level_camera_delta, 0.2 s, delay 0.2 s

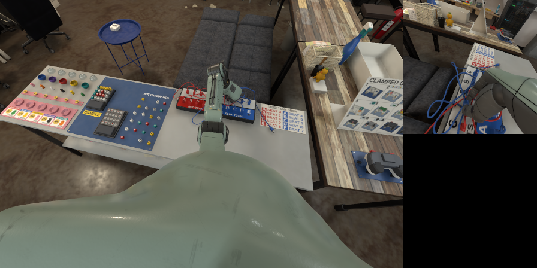R 174 772 670, -8 94 34, 92 20 -34, 2, tips 19 39 149, 22 68 150, 8 54 76, -13 52 67. Base. Camera 848, 0 88 47, 100 0 0

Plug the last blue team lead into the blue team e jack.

R506506502501500498498t502520494i503483494m500500500r500500500 B500500500
